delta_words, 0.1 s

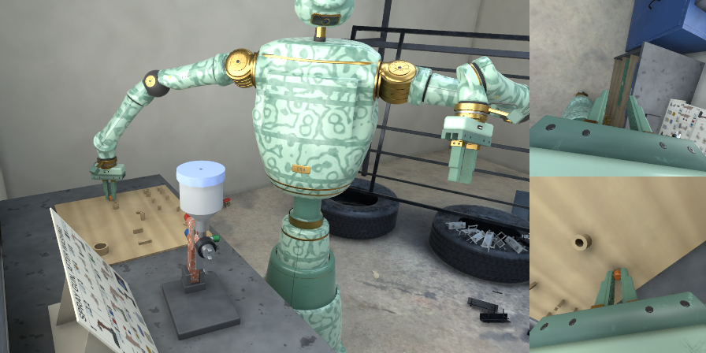R -554 679 1428, 0 100 0, -100 0 -3, 13. L 427 315 817, -11 94 -32, -84 -26 -48, 34. Base. Camera 708, 2 37 93, 100 -4 0

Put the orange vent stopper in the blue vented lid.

R up 9 away 1 tipaway 0 close 12 B500500500
